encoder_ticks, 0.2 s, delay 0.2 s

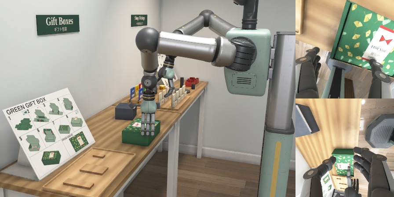R joints 121 42 -126 122 -54 4 -15, 497 -165 976, 18 17 -97, -98 -2 -18, 45, tips 0 -32 145, 23 30 146, 0 31 147, -23 31 146. L joints 102 21 -121 106 -62 3 -80, 480 101 859, 0 1 -100, 30 -96 -1, 126, tips 0 75 144, 23 -72 147, 0 -72 146, -23 -72 147. Torso joints 739. Base. Camera -15 1545 1408, 32 -91 -25, -94 -33 2
3429,2532,614,3437,1432,2099,1875,45,0,-32,145,23,30,146,0,31,147,-23,31,146,3203,2288,668,3251,1345,2082,1134,126,0,75,144,23,-72,147,0,-72,146,-23,-72,147,739,0,0,2048

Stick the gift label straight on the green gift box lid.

3429,2531,614,3439,1432,2098,1877,45,0,-32,145,23,31,146,0,31,147,-23,31,146,3277,2376,721,3299,1287,2154,1231,126,0,74,145,23,-72,147,0,-72,147,-23,-72,147,739,0,0,2048
